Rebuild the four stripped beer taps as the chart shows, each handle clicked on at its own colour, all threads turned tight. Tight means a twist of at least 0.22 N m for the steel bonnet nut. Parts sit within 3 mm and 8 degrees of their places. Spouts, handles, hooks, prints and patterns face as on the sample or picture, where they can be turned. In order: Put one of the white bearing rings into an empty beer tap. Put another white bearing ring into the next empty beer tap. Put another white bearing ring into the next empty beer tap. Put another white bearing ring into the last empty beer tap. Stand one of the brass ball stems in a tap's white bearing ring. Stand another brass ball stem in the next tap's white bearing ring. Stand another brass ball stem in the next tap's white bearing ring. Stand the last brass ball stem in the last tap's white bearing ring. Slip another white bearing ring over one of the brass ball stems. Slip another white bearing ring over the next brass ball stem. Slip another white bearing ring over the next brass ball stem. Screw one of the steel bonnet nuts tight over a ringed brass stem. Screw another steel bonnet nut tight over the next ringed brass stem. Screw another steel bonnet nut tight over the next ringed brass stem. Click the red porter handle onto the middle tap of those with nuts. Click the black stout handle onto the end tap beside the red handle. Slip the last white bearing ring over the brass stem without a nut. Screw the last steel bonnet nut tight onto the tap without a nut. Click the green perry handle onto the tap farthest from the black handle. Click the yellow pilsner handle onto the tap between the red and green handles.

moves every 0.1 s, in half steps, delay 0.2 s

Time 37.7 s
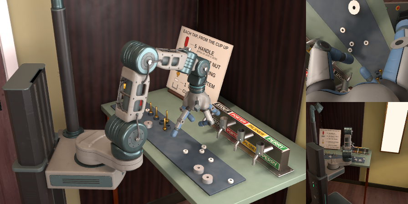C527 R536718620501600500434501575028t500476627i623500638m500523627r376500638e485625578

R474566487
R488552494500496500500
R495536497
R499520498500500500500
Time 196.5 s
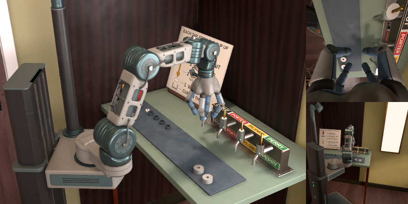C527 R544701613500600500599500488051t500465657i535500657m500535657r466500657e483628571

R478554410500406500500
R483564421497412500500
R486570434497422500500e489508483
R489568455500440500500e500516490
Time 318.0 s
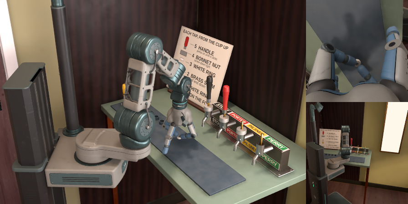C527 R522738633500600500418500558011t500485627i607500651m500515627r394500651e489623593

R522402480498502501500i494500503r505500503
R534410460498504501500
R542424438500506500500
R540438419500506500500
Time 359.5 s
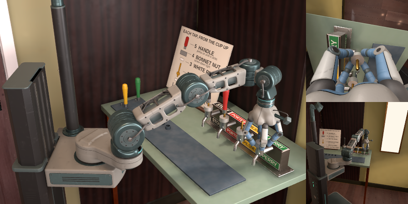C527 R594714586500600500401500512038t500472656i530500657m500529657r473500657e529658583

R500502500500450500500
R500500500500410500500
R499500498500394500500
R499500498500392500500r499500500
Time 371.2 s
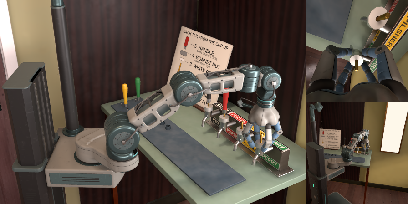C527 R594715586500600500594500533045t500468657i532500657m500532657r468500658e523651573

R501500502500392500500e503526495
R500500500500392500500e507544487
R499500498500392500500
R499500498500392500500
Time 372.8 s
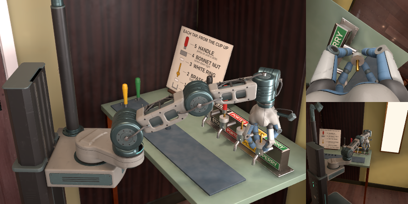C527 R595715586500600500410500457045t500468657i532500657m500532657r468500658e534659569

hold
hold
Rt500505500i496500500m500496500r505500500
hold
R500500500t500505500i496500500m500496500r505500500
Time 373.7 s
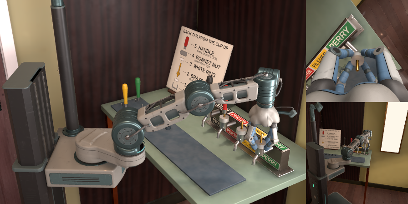C527 R594715586500600500414500449037t500474658i528500658m500531658r473500658e534659569

Rt500508496i486500494m500484494r516500493
Ri486500493
Rt500508496
Rm500485494
Ri486500494r515500493
R500498500500508500500i485500494
R500498500500546500500t500508497m500484494r516500493
R500498500500586500500i485500493
R500498500500604500500t500508497i484500493m500484493
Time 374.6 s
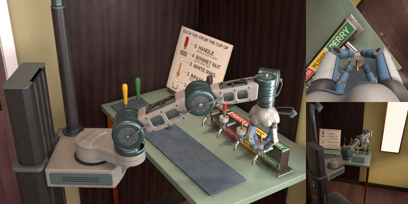C527 R595715586500600500411500455034t500476656i527500657m500528657r475500657e534658569

R500500500500608500500e477500493
R500500500500610500500
R498498501500606500500
R500500500500580500500
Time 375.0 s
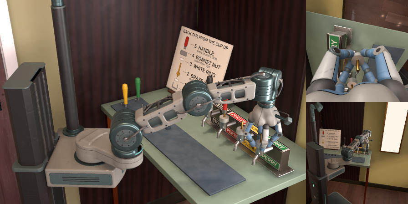C527 R595715586499600500402500519033t500476656i527500657m500528657r476500657e531658568

R498500501499552498500
R498500501499540498500i483499492m501486495r514499494
R498500501500536500500
R498500501500536500500
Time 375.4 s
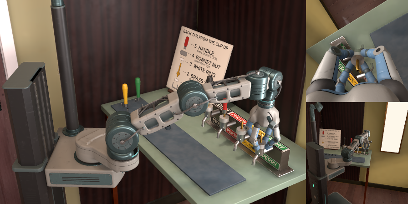C527 R595715586500600500430500571033t500475657i527500657m500527656r476500657e528658568

R500500500500488500500t500510496i484499493m501487495r514499494
Ri483499493m501487495r514499494
Ri482499492m501486494r514499493
Ri482498492m501486494r514498493
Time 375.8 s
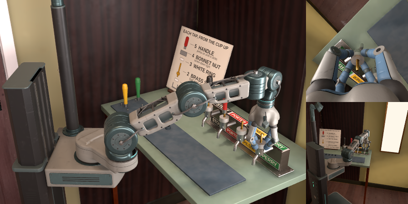C527 R595715586500600500440500580033t500475657i528500657m500527657r476500657e528659568

Ri483498492m501486494r514498493
R500500500500518500500i483498492m501486494r514498494
R500500500500554500500i483498492m502486494r514498494
R500500500500560500500i483498493m502486494r514498494
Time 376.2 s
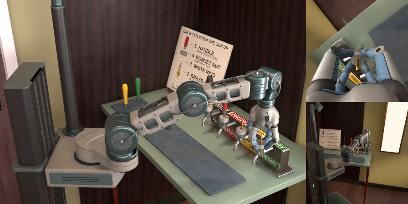C527 R594715586500600500440500580033t500475657i527500657m500527657r475500657e528658568

R498500501500532500500i483498493m502486494r514498494
Ri482498492m502486494r514498494
Ri483497492m502486494r514497494
Ri483497492m502486494r514497494
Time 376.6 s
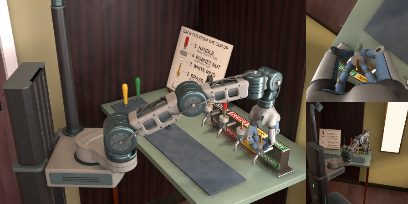C527 R594715586500600500464500593033t500475657i527500657m500527657r476500657e527658568

R500500503500510500500t500513494i477497489m502481491r519497491
R500500503500526500500t500514493i476497488m502479490r521497490
R500500503500528500500i476497488m502479490r521497489
R500498503500516500500t500514493i476497488m502480490r521497489
Ri476497488m502480490r521497489
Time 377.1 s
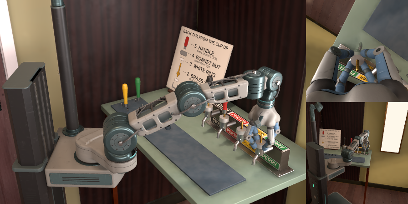C527 R594715586500600500472500596032t500475657i527500657m500526657r476500657e526659569

Ri476497488m502481490r521497489
Ri476497488m502481491r521496490
Rt500508497i488498495m501490496r511498496
Rt500501500i501500500m500500501r500500499
Rt500498500i502500500m500502500r498500500
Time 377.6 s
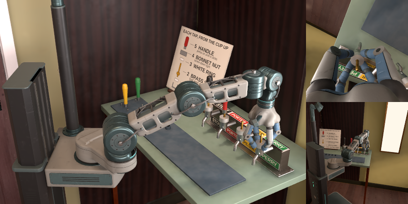C527 R594715586500600500477500597033t500475657i527500657m500526656r475500657e526659569

Rt500496500i504500500m500504500r496500500
R500492500
R500478500
R500460500i500500499m500501500
R500440500t500499500i500500501m500501500r497500500
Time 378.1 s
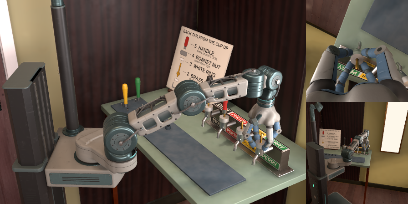C527 R594713586500600500478500598040t500470657i531500657m500530657r472500657e526658569

R494432499t500498500i501500500m500501500
R482438499m500502500r497500500
R458450503498502501500i501500500
R431464510500504500500t500499501m500501501
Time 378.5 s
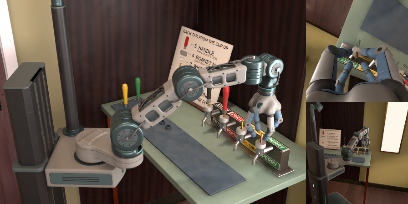C527 R593701586500600500478500598043t500469657i531500657m500531657r469500657e525646572

R412476525500506500500
R405486541500506500500
R408494559501506502500
R413496568501506502500
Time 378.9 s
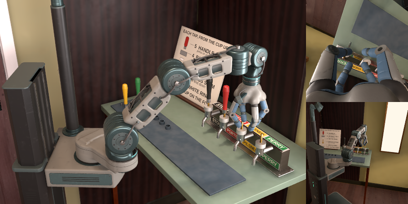C527 R576693591501600499482501598046t500468658i532500657m500532658r468500657e509639569

R419498575501508502500
R423500580501508502500
R426502583500508503500
R430502585501508502500
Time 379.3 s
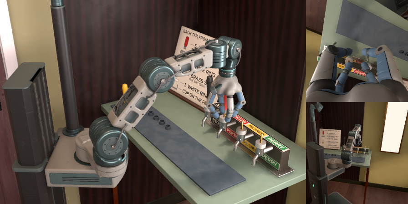C527 R558692607501600500488500599045t500468658i532500657m500532658r468500657e497637572

R434502587501508502500
R435502588501508502500
R438504592501508502500
R441504592500506500500
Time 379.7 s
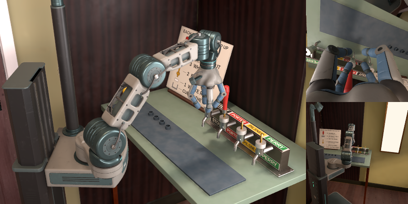C527 R544692625500600500494500600045t500468658i532500657m500532658r468500657e490636579

R442502591500506500500
R442504591501508502500
R443504592501508502500
R443504592500508500500e490490552
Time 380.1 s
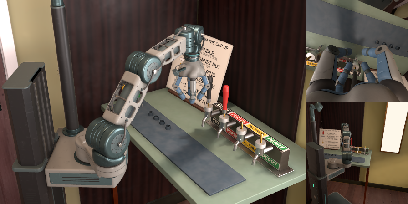C527 R532692643500600500499500600045t500468658i532500657m500532658r468500657e488637586

R443502592500508500500
R443502592500508500500
R446504592500508500500
R446504592502508499500
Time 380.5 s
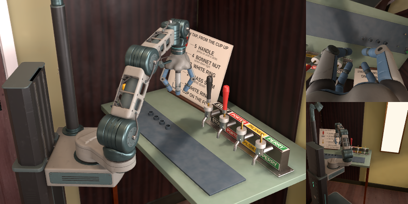C527 R520693663500600499505501600045t500468658i532500657m500532658r468500657e487635598

R446504592502508499500
R446506592500508500500
R445508594500508500500
R443508592502508499500e490500580
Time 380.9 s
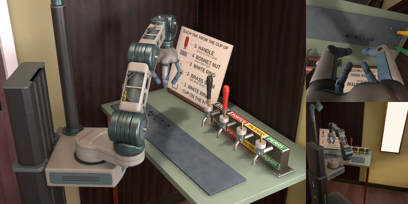C527 R506694686500600499512501599045t500468658i532500657m500532658r468500657e487639617

R442506591502506499500
R442508591502506499500
R441510592502506499500
R439512590502506499500
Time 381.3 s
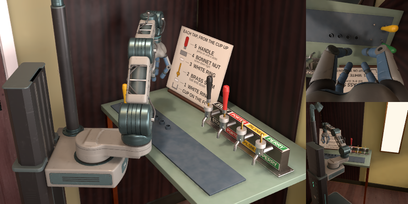C527 R494696706500600499518501598045t500468658i532500657m500532658r468500657e484639635

R440516587500506500500
R440518582500506500500
R447522571
R456524556503502500500
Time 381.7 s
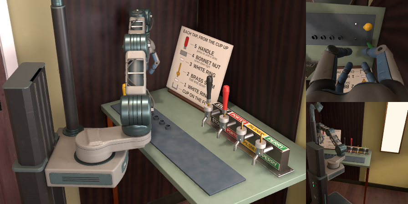C527 R483699723500600499522501597045t500468658i532500657m500532658r468500657e479642650

R472526535503502500500
R487524516
R495516504
hold
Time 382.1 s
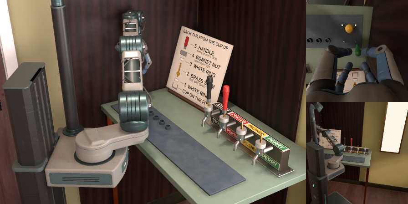C527 R474705733500600499524501597045t500468658i532500657m500532658r468500657e474649663

R499502498
R500500500
hold
R503512500500502500500t500504499i498500500m500495499r503500500
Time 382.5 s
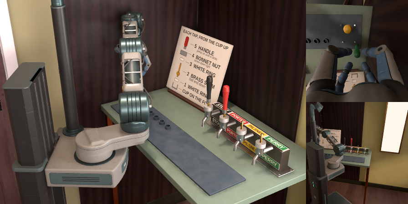C527 R474706733500600500524500597045t500468658i532500657m500532658r468500657e474650662

R505536503t500510497i488500496m500486495r513500496
R505554503t500505499i495500499m500494498r505500499
R504560502t500510496i485500494m500485494r514500494
R500558500t500496501i505500502m500506502r495500502
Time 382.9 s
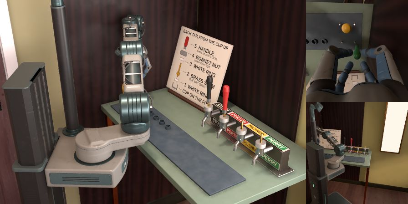C527 R475712734500600500525500597030t500475656i525500655m500523655r476500655e474656663

R500556500t500495502m500507503
R500552500t500493503i509500504m500510504r491500504
R500544500i504500502r495500502
R499536498t500499500r498500501
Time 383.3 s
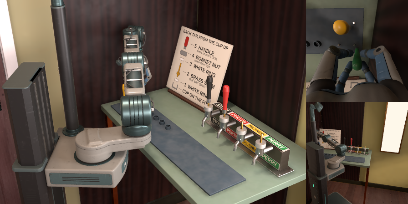C527 R475725734500600500525500597038t500471657i528500657m500528657r472500657e475669663

R499528498
R500520500
R500512500
R500506500
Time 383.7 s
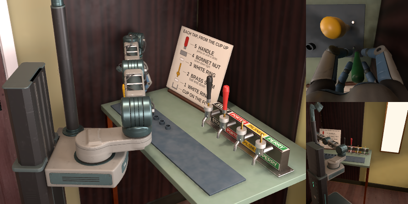C527 R475731734500600500525500597041t500470657i530500657m500530658r470500658e475674663

hold
hold
hold
hold
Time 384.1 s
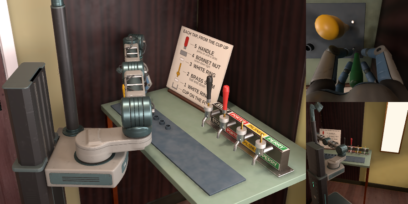C527 R475732734500600500525500597041t500470657i530500657m500530658r470500658e475676663

hold
hold
hold
hold
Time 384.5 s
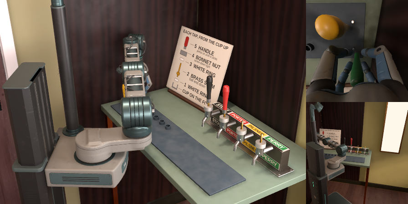C527 R475732734500600500525500597041t500470657i530500657m500530658r470500658e475676663

hold
hold
hold
hold
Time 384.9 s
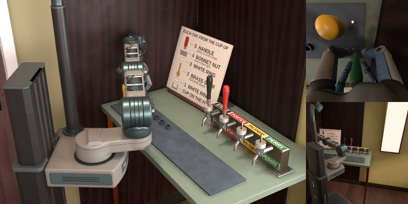C527 R475732734500600500525500597041t500470657i530500657m500530658r470500658e475676663

hold
hold
hold
hold
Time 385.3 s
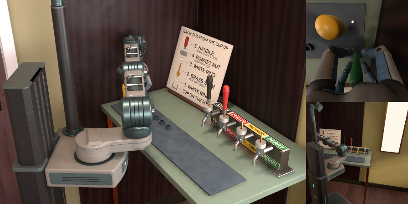C527 R475732734500600500525500597041t500470657i530500657m500530658r470500658e475676663

hold
Rt500508500i492500500m500491500r509500500
Rt500512500i488500500m500487500r512500500
R502498499t500512500i488500500m500487500r513500500
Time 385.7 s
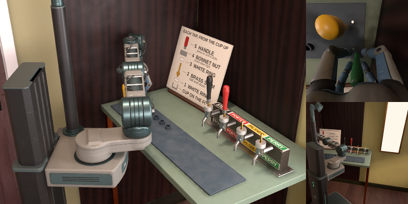C527 R475732734500600500525500597039t500471657i529500658m500529658r471500658e475676663

Rt500511500i488500500m500488500r512500500
Rt500504498i493500497m500493497r507500497
Rt500510495i485500492m500484491r516500492
Rt500516490i475500484m500474483r525500484
